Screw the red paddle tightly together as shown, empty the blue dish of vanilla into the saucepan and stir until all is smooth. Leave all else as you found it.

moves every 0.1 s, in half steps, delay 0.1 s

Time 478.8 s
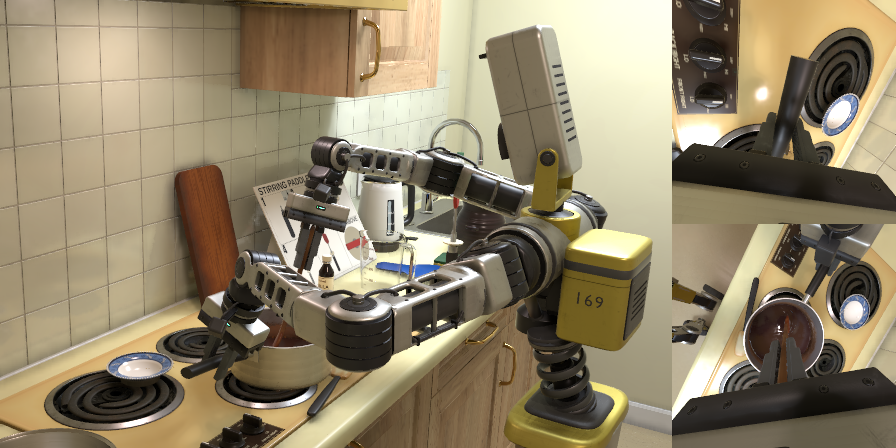C515 R486610598476595479406472482009e557573651 L452646558463591519423459549023e510596486

R520498564512502496500
R545496550509502493500
R562494528504502489500
R567492498501500487500
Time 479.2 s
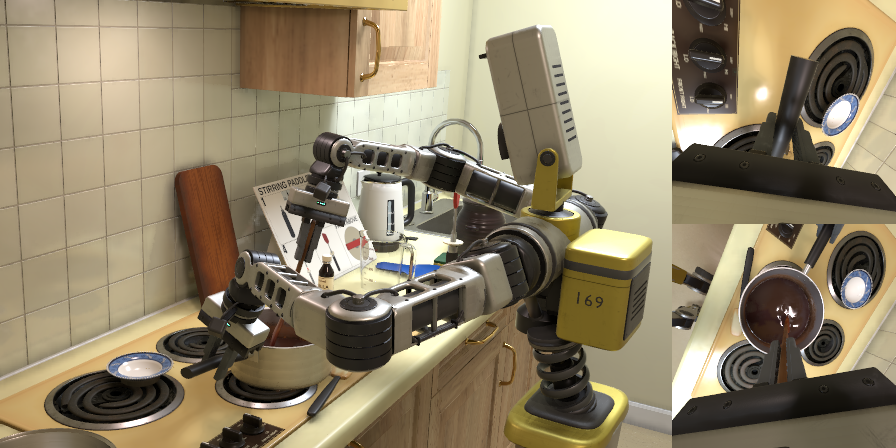C515 R491610610478597487405476481009e561570660 L452646558463591520423459549023e510596486

R562494473496498488500
R541498450490498492500
R516500437487498495500
R484502438489496502500
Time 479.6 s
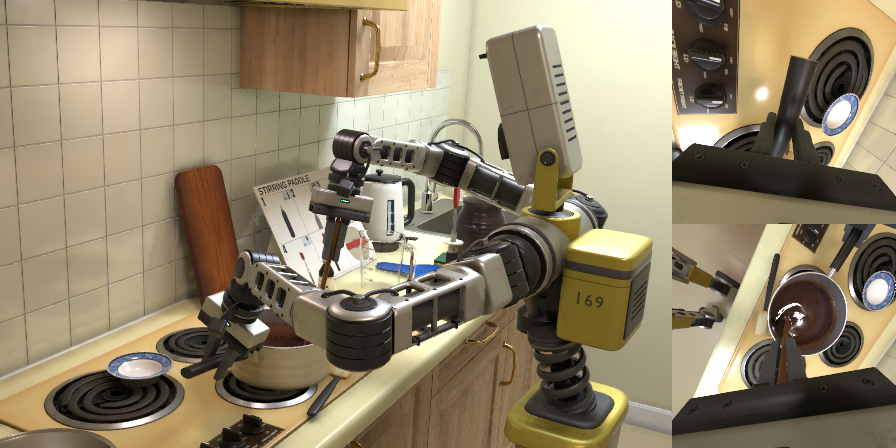C515 R502608603485597482404481481009e561570660 L452646558463591520423459549023e510596486

R458502447491498507500
R439504470494500510500
R431506496499500513500
R438506527504502512500
